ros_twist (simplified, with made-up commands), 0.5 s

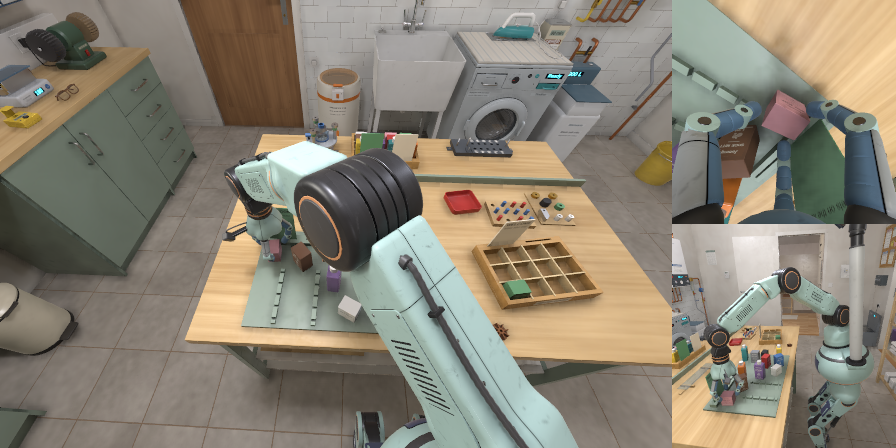R 451 414 61, 0 0 -100, 99 13 0, 58, tips 0 -37 146, 32 19 146, -32 18 146. Base. Camera 47 214 683, 62 3 -78, 5 -100 0

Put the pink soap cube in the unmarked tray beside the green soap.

twist: {linear: {x: 0.000, y: 0.000, z: -0.014}, angular: {x: 0.00, y: 0.00, z: 0.00}}
gripper: {position: 0.046}
thumb: {thumb_x: 0.000, thumb_y: 0.016, thumb_z: 0.000}
index: {index_x: -0.015, index_y: -0.009, index_z: 0.000}
middle: {middle_x: 0.014, middle_y: -0.007, middle_z: 0.000}
cmd_vel: {linear: {x: 0.000, y: 0.000}, angular: {z: 0.000}}
